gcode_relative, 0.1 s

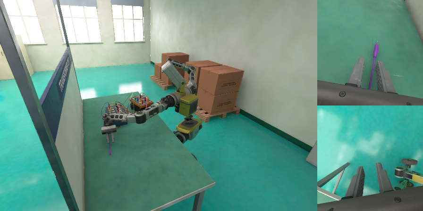R 450 -338 262, 5 -20 -98, -97 -26 0, 24. L 137 746 50, -73 37 -58, 46 89 0, 24. Base. Camera -777 1205 858, 60 -66 -46, -73 -68 2

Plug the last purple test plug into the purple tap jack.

T2 G91 G1 X-6.4 Y4.8 Z-1.9 A0.0 B0.0 C-0.5 S21.3
